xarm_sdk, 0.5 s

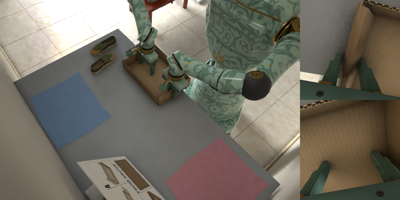R 491 -170 15, 0 0 -100, 0 -100 0, 79. L 488 22 25, 0 0 -100, 2 -100 0, 32. Base. Camera 941 429 926, -33 -41 -85, -80 60 2
right.set_servo_cartesian([490.8, -169.9, 14.8, -180.0, -0.1, 0.3])
right.set_gripper_position(611)
left.set_servo_cartesian([487.8, 22.1, 25.3, 179.9, 0.2, 0.9])
left.set_gripper_position(246)
base.move(0.0, 0.0, 0.0)

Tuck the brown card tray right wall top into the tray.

right.set_servo_cartesian([490.3, -170.8, 2.4, -180.0, 0.5, 0.3])
right.set_gripper_position(618)
left.set_servo_cartesian([489.2, 24.1, 16.6, 180.2, 0.7, 0.9])
left.set_gripper_position(0)
